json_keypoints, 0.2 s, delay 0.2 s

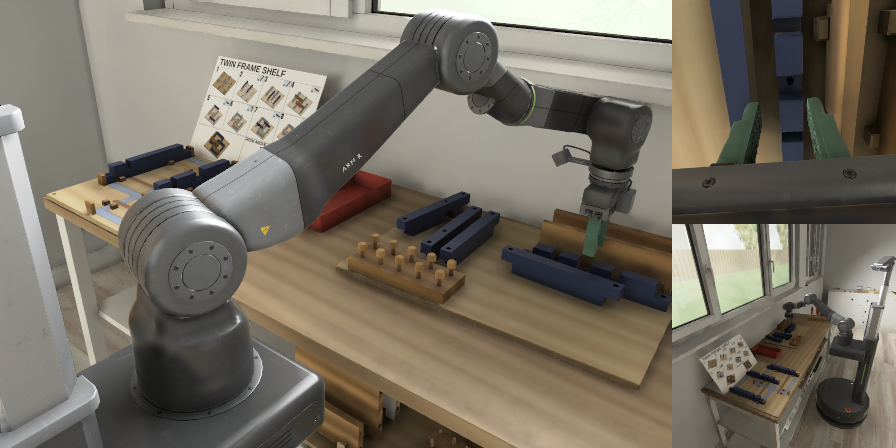R 739 -270 96, -1 1 -100, 100 4 -1, 38. Base. Camera -288 -527 609, 69 58 -44, 64 -77 0
{"arm": {"points": [740.0, -270.9, 215.9, 710.2, -271.4, 96.2, 767.8, -268.8, 95.7]}, "base": [0.0, 0.0, 0.000]}

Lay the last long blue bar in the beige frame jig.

{"arm": {"points": [745.9, -288.6, 204.2, 716.6, -288.8, 84.3, 774.2, -288.2, 84.1]}, "base": [0.1, 0.0, 0.000]}
